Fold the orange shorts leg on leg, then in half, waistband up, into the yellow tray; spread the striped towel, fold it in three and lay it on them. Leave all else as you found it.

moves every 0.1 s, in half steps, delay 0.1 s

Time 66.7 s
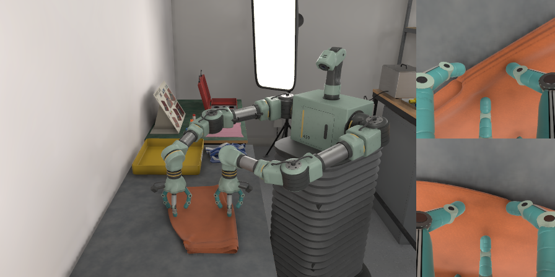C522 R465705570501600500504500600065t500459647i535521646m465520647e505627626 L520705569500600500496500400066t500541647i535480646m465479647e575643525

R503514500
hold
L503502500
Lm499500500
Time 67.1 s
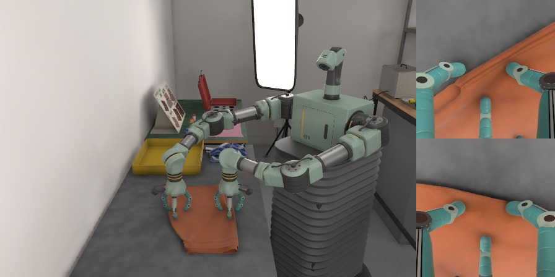C522 R465707570500600500503500600066t500459646i535521646m465520647e505629625 L520707569500600500496500400066t500541647i535480646m465480647e575645526

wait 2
R503502500t500505500i496497500m504497500 L503504500t500495500i496502500m504502500
R503504500 L502506499
R506504500t500505500m505497500 Lt500495500i496502500
Rt500505500i496498500 Lt500495500i496502500m504503500
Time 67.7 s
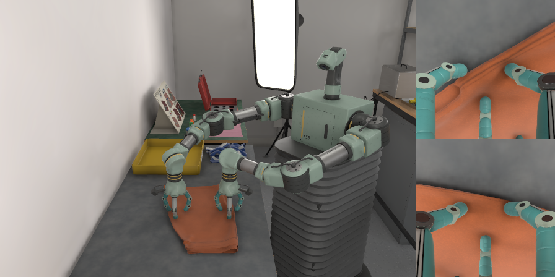C522 R465708570500600500503500600060t500463647i532519646m466520647e505630625 L520707569499600500496500400061t500539647i532481646m467480646e575645526

Rt500505500i496498500 L501504502t500494500i496502500
R504502499t500505500i496498500m504497500 L500504500i496502500
Rt500505500i496498500m504497500 Lt500494499i496502500m504503500
R506502500t500505500i496498500m504497500 L502506499t500494499i496502500
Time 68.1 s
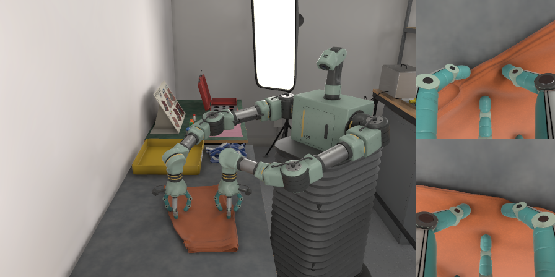C522 R466708569500600500503500600053t500468647i529517646m468519647e505630625 L519707569499600499496499400053t500534647i528483646m468481646e575645526

Rt500505500i496498500m504497500 L500506500i496503500m500501500
R506502500t500505500i496497500m504497500 Lt500495500m499501500
Rt500506500i496497500m504497500 Li496503500
R506504500t500506500i495497500m504496500 L502504499t500496500i496502500
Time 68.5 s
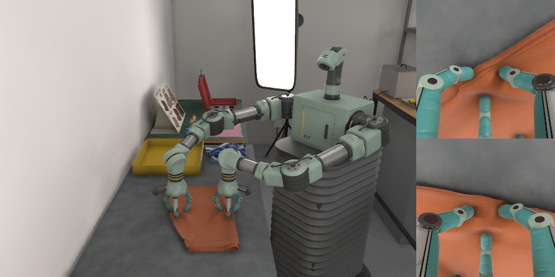C522 R466707569500600500503500600045t500473647i525514647m470519647e505629626 L519707569499600500496500400047t500530646i524486646m469481646e575645526

Rt500506500i495497500m504496500 L500504500t500495500i496502500
R504504502t500506500i495497500m504496500 Li496502500
R504504502t500507500i495497500m504496500 L498504501t500495500i496503500
R504504502t500507499i495497499m505496499 Lt500495500i496503500
